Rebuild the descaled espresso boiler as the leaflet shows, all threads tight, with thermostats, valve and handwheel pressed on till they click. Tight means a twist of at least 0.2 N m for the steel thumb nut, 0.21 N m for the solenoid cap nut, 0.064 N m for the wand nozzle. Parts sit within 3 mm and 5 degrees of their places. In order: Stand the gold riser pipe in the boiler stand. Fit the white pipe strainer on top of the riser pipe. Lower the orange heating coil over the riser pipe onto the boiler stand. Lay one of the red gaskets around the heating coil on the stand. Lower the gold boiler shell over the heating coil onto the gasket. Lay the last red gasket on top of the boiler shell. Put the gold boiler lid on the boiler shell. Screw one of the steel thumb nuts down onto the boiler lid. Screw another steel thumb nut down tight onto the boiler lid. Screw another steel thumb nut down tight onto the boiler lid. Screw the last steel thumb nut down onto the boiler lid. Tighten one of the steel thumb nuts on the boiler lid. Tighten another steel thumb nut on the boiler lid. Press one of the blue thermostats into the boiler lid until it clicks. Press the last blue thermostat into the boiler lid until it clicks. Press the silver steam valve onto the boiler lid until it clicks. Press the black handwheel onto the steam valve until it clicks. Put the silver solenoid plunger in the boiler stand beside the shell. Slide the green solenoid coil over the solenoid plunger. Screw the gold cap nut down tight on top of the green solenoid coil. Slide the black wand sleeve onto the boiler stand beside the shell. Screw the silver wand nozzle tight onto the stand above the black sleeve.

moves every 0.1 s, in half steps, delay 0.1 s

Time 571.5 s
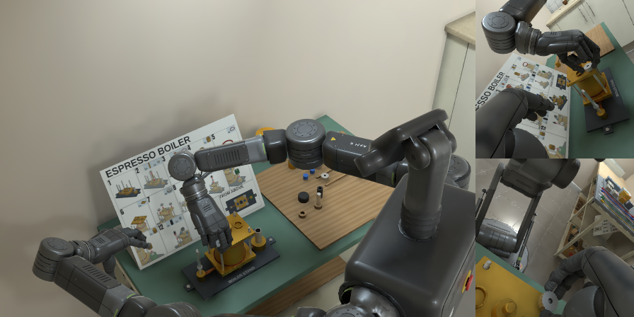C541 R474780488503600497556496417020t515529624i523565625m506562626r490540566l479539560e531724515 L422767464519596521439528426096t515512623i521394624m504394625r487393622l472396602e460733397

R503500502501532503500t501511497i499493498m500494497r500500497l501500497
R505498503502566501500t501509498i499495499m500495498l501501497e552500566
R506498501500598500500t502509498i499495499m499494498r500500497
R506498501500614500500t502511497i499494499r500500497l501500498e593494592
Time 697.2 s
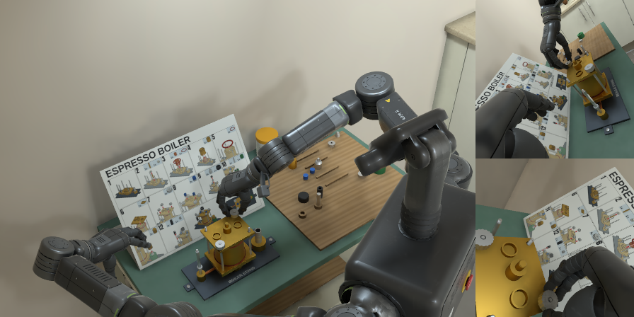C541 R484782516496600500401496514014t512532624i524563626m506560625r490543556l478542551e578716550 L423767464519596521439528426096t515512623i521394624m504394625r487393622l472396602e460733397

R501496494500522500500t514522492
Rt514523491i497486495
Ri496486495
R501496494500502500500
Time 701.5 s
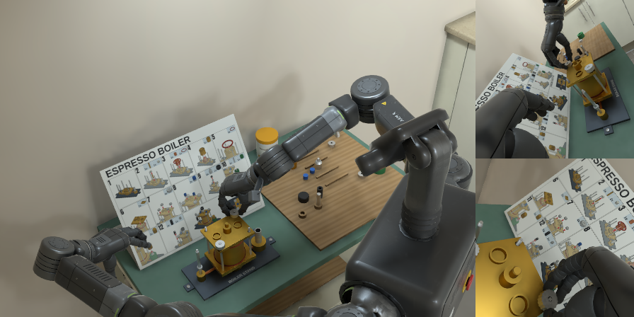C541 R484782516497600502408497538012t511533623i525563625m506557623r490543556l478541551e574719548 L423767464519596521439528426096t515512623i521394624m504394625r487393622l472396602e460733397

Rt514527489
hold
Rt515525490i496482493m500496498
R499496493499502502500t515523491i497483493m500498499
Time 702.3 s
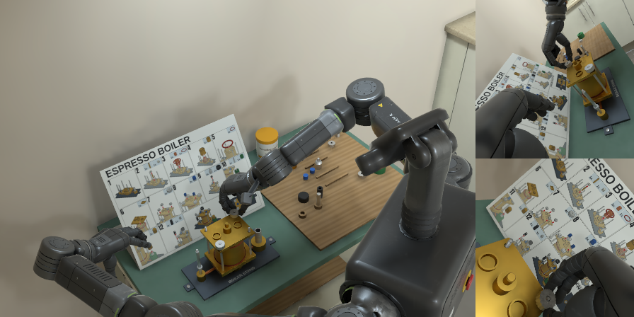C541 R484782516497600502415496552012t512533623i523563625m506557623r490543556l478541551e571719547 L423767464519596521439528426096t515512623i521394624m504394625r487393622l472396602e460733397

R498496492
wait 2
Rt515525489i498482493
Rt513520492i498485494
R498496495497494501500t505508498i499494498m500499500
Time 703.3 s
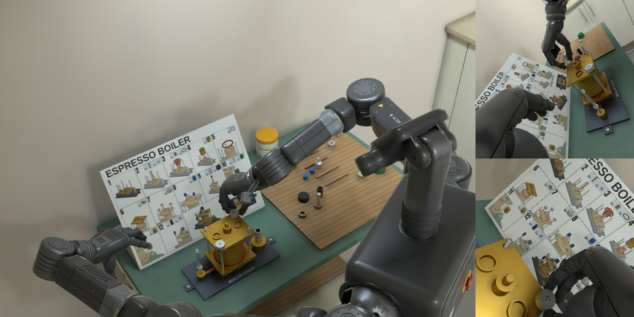C541 R484781517497600502414496551015t511532623i523564625m506557623r490543556l478541551e572720548 L423767464519596521439528426096t515512623i521394624m504394625r487393622l472396602e460733397

Rt501495500i500505500m500506501r500499501l500500501
Rt503493501i500504500m500508501r500498504l500499503
Rt503495501i500502500m500507502r500499503
Rm500505501r500498506l501498506
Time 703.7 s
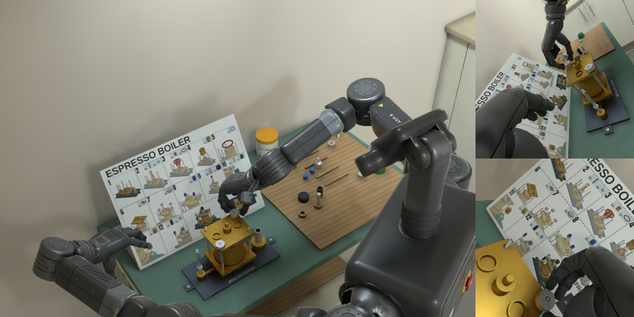C541 R484781517497600502414497550025t512527623i523569625m506564624r490542557l478541552e572719548 L423767464519596521439528426096t515512623i521394624m504394625r487393622l472396602e460733397

Rt501500501i501499500m500502501r500499504l500500504
Rt501501500r500500504l500500503
R503500499500492500500r500500502l500500502
R501500498500478500500r500500502
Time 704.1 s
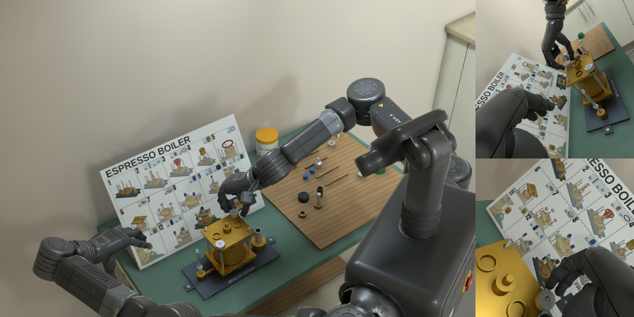C541 R484781517497600502414497550029t514525624i524568625m506568625r490541563l478540557e572719548 L423767464519596521439528426096t515512623i521394624m504394625r487393622l472396602e460733397

R501498498500456500500r500500502e526492508
R502498497500428500500r500500502l501500501
R502498497500414500500e534468510
R500500496500420500500
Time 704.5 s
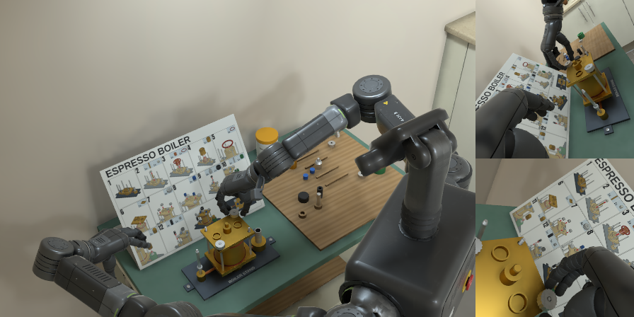C541 R484781516497600501402497522028t515525624i524568625m506568625r490541565l478539559e577718549 L422767464519596521439528426096t515512623i521394624m504394625r487393622l472396602e460733397

R497496498499430502500
R498496496499444502500
R501496498499468502500
hold
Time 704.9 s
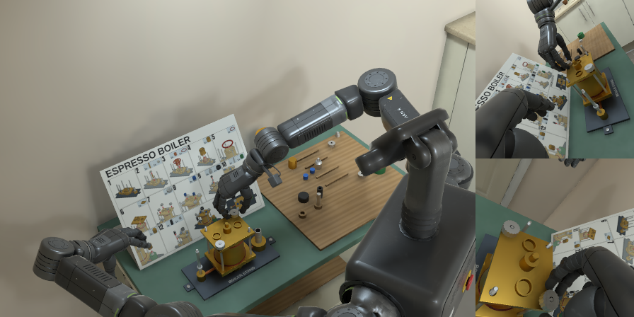C541 R484781516497600499404497472028t515525624i524568625m506568625r490541566l479539559e579714550 L423767464519596521439528426096t515512623i521394624m504394625r487393622l472396602e460733397

R504498498500498500500
R501498498
hold
Ri500499500m500499500
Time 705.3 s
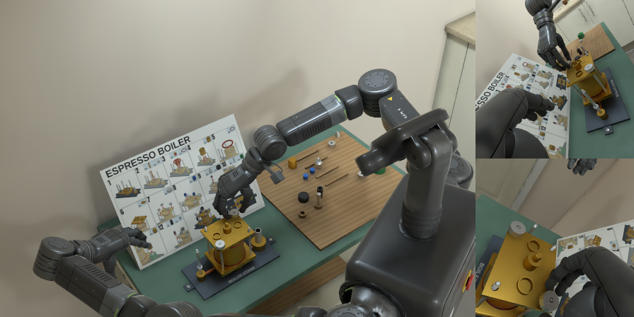C541 R484781515497600499406496467028t515525624i524568625m506568625r490541566l479539559e579715550 L423767464519596521439528426096t515512623i521394624m504394625r487393622l472396602e460733397

Rt500504500i500495500m500495500
hold
R502498497500502500500t500504500i500495500m500495500
R502498497500504500500t500504500i500499500m500495500
R501498498500506500500t500501500i499498500m500498500
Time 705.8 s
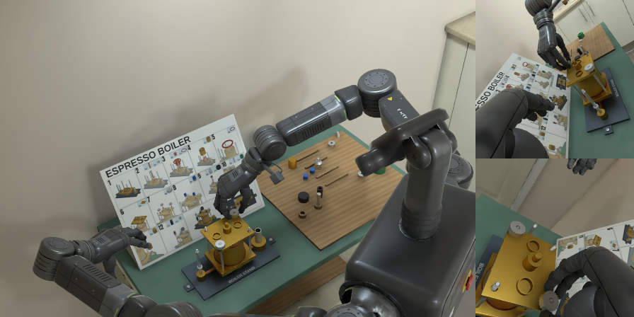C541 R484781515497600499405497468021t515529624i524564626m506564625r490541566l479539559e579715550 L423767464519596521439528426096t515512623i521394624m504394625r487393622l472396602e460733397

R501498498500512500500t502519494i498490497m500491496r500500498l500500499
R504500498500528500500t505535484i497481493m499484491r500500497l500500497
R504500498501550498500t506542477i497477490m499480489e500510500
R501498498500552500500t507540479m499481490r500500497l501500497
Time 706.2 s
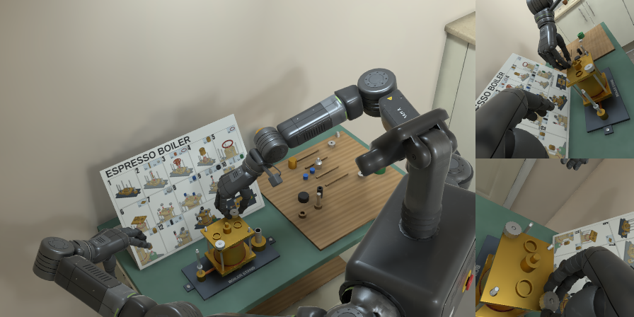C541 R484782515497600499403497477016t514531624i524562625m506561625r490541564l479540558e579714550 L423767464519596521439528426096t515512623i521394624m504394625r487393622l472396602e460733397

R498496499501532503500m500479489r500500497
R498496499t510536482i492483493m501481490l501501498
Rt508531485i492486494m504489494r500500497l500500498
R497496498500500500500t507526489i493487495m504491496l500500498
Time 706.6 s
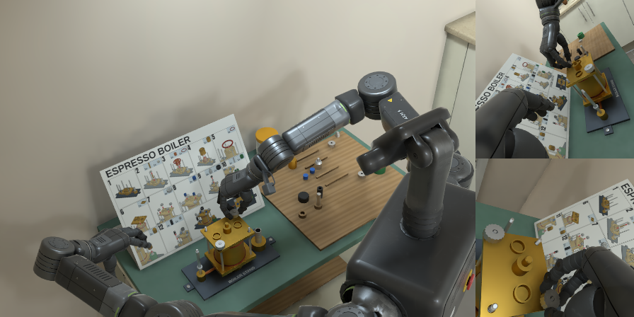C541 R484782515496600500400496502009t511535622i528560625m502556623r490541561l479540555e579717550 L423767464519596521439528426096t515512623i521394624m504394625r487393622l472396602e460732397

R498496499500502500500t507521492i496487495m504493496r500501497l500500498
R499496493500514500500t504519493i496487496m501494497l500501498
R498496492500526500500t503518494i497488496m500495498r500501498
R498496492500524500500t503517494l500501499
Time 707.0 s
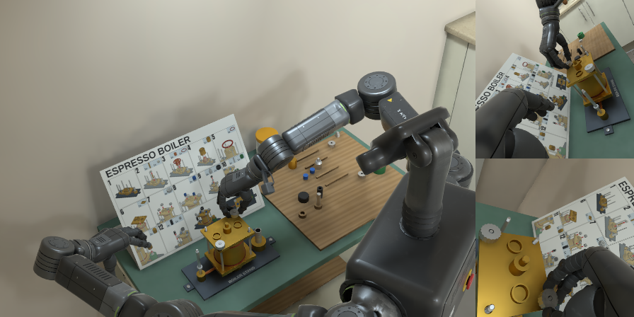C541 R484782516496600500400496506012t513534623i525563626m506557623r490541558l479540552e579717550 L423767464519596521439528426096t515512623i521394624m504394625r487393622l472396602e460732397

Rt504518494r499501499l500501499
R499496493t505520493m500493496r499501499
Rt506522492i497487496m500492496
Rt506524491m500491496r500501499
R499496493500506500500t507526490i497485495m500490495
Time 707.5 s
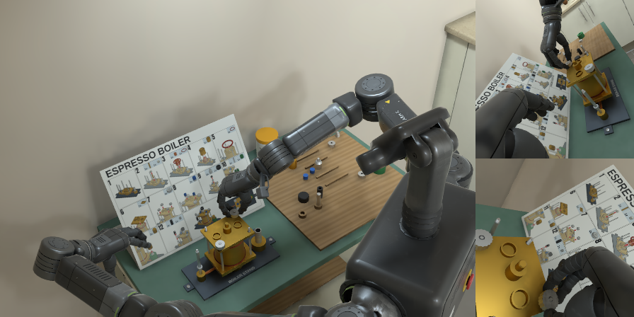C541 R484782516497600501401496517012t511533623i525562625m505557624r490542556l478542551e578718549 L423767464519596521439528426096t515512623i521394624m504394625r487393622l472396602e460732397

R499496493500520500500
R499496493500526500500t507524491
R499496495499516502500t508522492i496487496m501491496
R499496495t509520493i496489497
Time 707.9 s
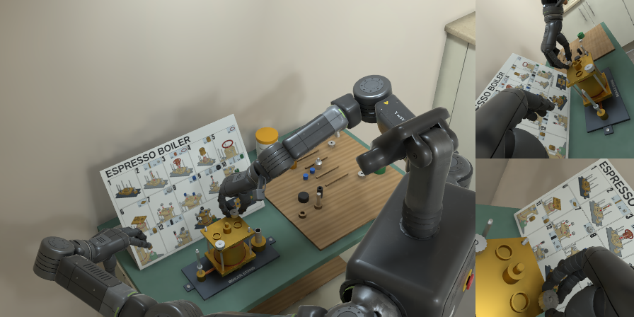C541 R484782516497600501404496528011t509534623i526561625m505557624r490543556l478542551e576719549 L423767464519596521439528426096t515512623i521394624m504394625r487393622l472396602e460732397

Rt509519494i497491497m500492497
R499496495498500499500t509517495i497491497m500493497
Rt509515496i498492498
Rt509514496i498494498m500495497
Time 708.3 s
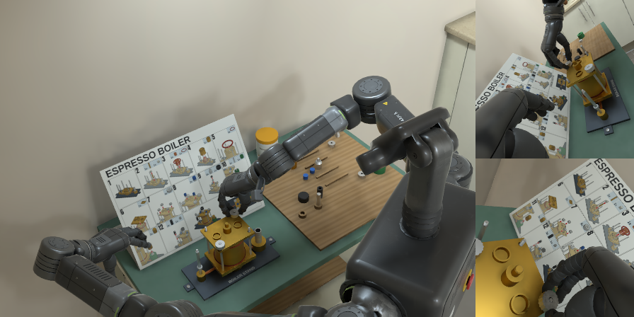C541 R484782516496600501405496530012t509533623i526561626m505558624r490543556l478542551e576719549 L423767464519596521439528426096t515512623i521394624m504394625r487393622l472396602e460732397

R501496494500500500500t509513496
Rt509513497i498495498m500495498
R498496495500502500500t509513496i498494498
R498496495500512500500t510518495i497491498m500492497e486494497
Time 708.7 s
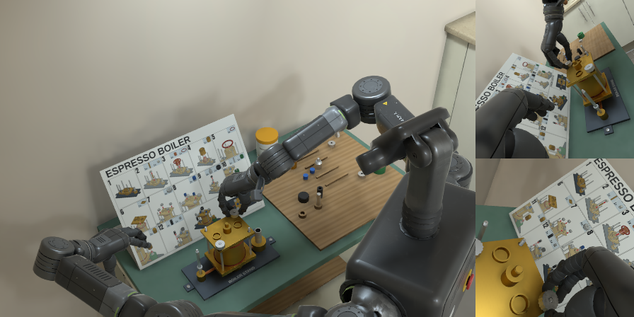C541 R484782516496600501405496531013t510533623i526562626m505558624r490543556l478542551e576719549 L423767464519596521439528426096t515512623i521394624m504394625r487393622l472396602e460732397

R499496493500520500500t510519494i497491497m500492496
R499496493500516500500t510518494
Rt511516495i498492498
Rt512515495i498493498m500493497
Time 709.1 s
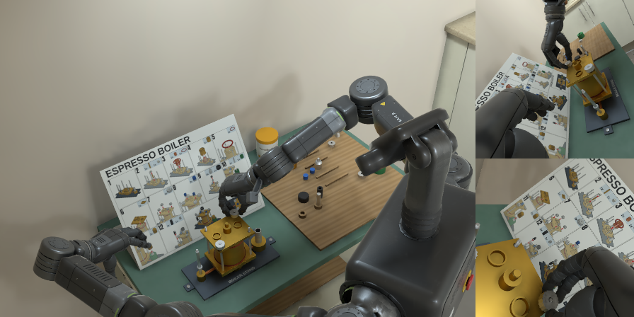C541 R484782516496600502408496540012t509533623i525562626m505558624r490543556l478542551e574719548 L423767464519596521439528426096t515512623i521394624m504394625r487393622l472396602e460733397

hold
Rt513514496i498494498m500494497
Rt512513496
R499498495498496499500t506506499i499497499m500497499
R498498495498490499500t499500500i500500501m500500501
R500496496500490500500t500499500i500501500m500501500
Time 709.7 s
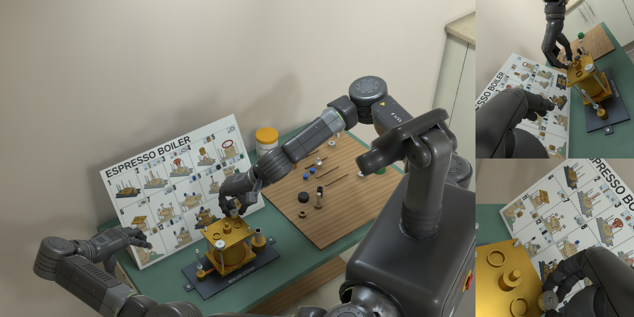C541 R484782516497600502408496539013t509533623i526562626m505559624r490543556l478542551e574719548 L423767464519596521439528426096t515512623i521394624m504394625r487393622l472396602e460733397

Rt501499500i500502500m500502500
Rt501498499i500503499m500503499
R500498496t501497500i500504500m500504500
R500498496t504493500i499507499m500509500r500499502l500499501
